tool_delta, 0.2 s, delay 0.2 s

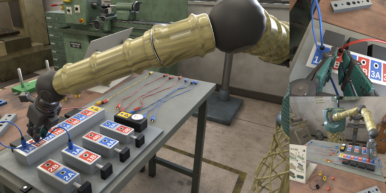R -360 449 697, -46 83 31, 54 -1 84, 14. Camera 548, 0 42 91, 100 1 0

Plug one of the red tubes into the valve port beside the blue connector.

R494500509500500500486
